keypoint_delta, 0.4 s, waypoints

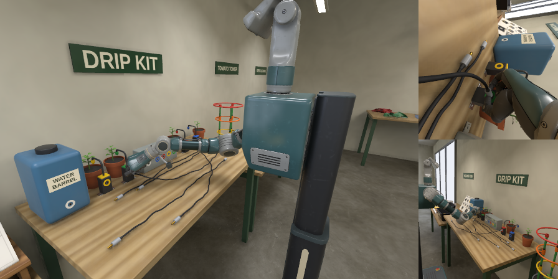R -376 470 870, -58 72 39, -56 0 -83, 2, tips 17 35 105, 19 58 108, 7 45 63, -11 44 56, -22 42 51. Base. Camera 513, 0 31 95, 100 -2 0

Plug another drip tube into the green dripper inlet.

R502507501481480506486480513t504526483i506474480m500500499r500500499l501500499 B500500500
